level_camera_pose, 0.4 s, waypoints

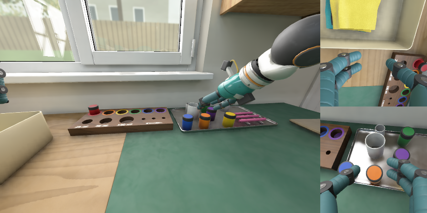R 170 136 348, -23 70 67, 95 1 32, 45, tips 0 -32 146, 12 31 147, -12 31 147. L -329 70 183, -3 98 17, -20 -18 96, 42, tips 0 30 145, 12 -29 147, -12 -29 147. Base. Head -12 22. Camera 233, 0 37 93, 100 0 0
R543534337477570567595501532045t500500500i500500500m500500500 L418517296497598517480482596042t500500500i500500500m500500500 B500500500 E500500

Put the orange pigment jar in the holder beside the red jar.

R543547337477570567595501532046i500501500 L418518296497598517480482596042i500499500 E500501
